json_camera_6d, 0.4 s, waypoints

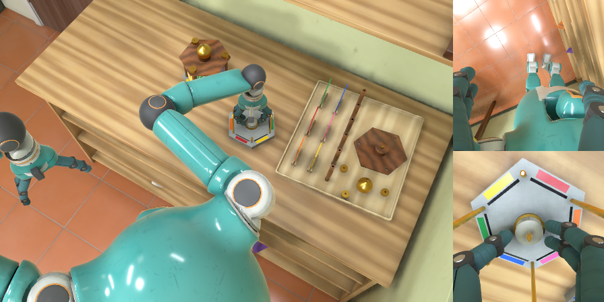R 85 -105 1401, 4 45 89, -100 -3 5, 40, tips 0 -29 145, 12 28 146, -12 28 147. L -392 71 966, 3 45 89, 88 -43 19, 126, tips 0 75 145, 12 -74 147, -12 -74 147. Base. Camera 1257, -3 -45 -89
{"right": {"position": [0.085, -0.105, 1.401], "rotation": [-0.047, 0.895, -0.444, -0.998, -0.026, 0.054], "gripper": 0.040, "thumb": [0.000, -0.029, 0.145], "index": [0.012, 0.028, 0.146], "middle": [-0.012, 0.028, 0.147]}, "left": {"position": [-0.392, 0.071, 0.966], "rotation": [-0.470, -0.782, 0.410, 0.882, -0.432, 0.187], "gripper": 0.126, "thumb": [0.000, 0.075, 0.145], "index": [0.012, -0.074, 0.147], "middle": [-0.012, -0.074, 0.147]}, "base": [0.000, 0.000, 0.000]}

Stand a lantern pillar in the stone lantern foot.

{"right": {"position": [0.093, -0.140, 1.319], "rotation": [-0.047, 0.895, -0.444, -0.998, -0.026, 0.054], "gripper": 0.041, "thumb": [0.000, -0.029, 0.146], "index": [0.012, 0.028, 0.146], "middle": [-0.012, 0.028, 0.146]}, "left": {"position": [-0.392, 0.071, 0.965], "rotation": [-0.470, -0.782, 0.409, 0.882, -0.432, 0.187], "gripper": 0.126, "thumb": [0.000, 0.075, 0.145], "index": [0.012, -0.074, 0.147], "middle": [-0.012, -0.074, 0.147]}, "base": [0.000, 0.000, 0.000]}
